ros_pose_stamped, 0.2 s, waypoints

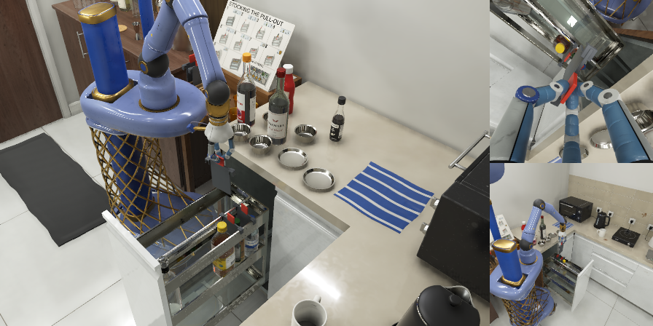R 432 -194 565, -1 1 -100, 18 98 1, 2, tips 0 -12 146, 5 5 146, -7 5 145. Base. Camera 980 -1163 1480, -33 69 -65, 90 43 1
pose: {position: {x: 0.4316, y: -0.1935, z: 0.5653}, orientation: {x: -0.089, y: -0.996, z: -0.004, w: 0.004}}
gripper: {position: 0.0019}
thumb: {thumb_x: 0.0000, thumb_y: -0.0117, thumb_z: 0.1465}
index: {index_x: 0.0046, index_y: 0.0049, index_z: 0.1458}
middle: {middle_x: -0.0067, middle_y: 0.0050, middle_z: 0.1448}
base: {forward: 0.0000, left: 0.0000, turn_left: 0.000}

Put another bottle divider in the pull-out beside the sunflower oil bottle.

pose: {position: {x: 0.4360, y: -0.2255, z: 0.5191}, orientation: {x: -0.121, y: -0.993, z: -0.001, w: -0.001}}
gripper: {position: 0.0000}
thumb: {thumb_x: 0.0000, thumb_y: 0.0022, thumb_z: 0.1387}
index: {index_x: -0.0092, index_y: -0.0053, index_z: 0.1358}
middle: {middle_x: 0.0056, middle_y: -0.0029, middle_z: 0.1359}
base: {forward: 0.0001, left: 0.0002, turn_left: 0.000}
